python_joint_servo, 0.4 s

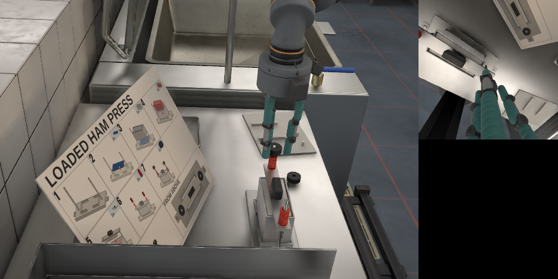R joints 15 -27 35 84 -20 72 -85, 615 51 149, -1 0 -100, 97 -23 -1, 40. Torso joints 797. Base. Camera 801 899 706, -5 -84 -54, -100 3 5
arm.servo_j([0.258, -0.477, 0.619, 1.460, -0.345, 1.260, -1.475])
arm.gripper.move(0.040)
torso.move(0.797)
base.move(0.000, 0.000, 0.000)

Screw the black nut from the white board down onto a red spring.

arm.servo_j([0.287, -0.519, 0.627, 1.445, -0.354, 1.270, -1.965])
arm.gripper.move(0.028)
